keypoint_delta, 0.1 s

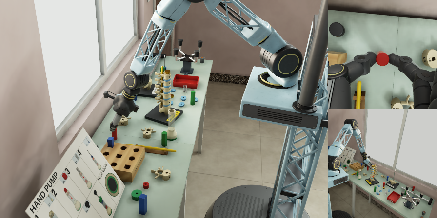R -215 930 1422, -39 91 11, 18 -4 98, 18, tips 0 -22 175, 30 110 169, 0 20 177, -30 110 169. Camera 1815, 1 51 86, 100 -2 0

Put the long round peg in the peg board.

R502475497503500513497501483t500518493i500498501m500472488r500493504
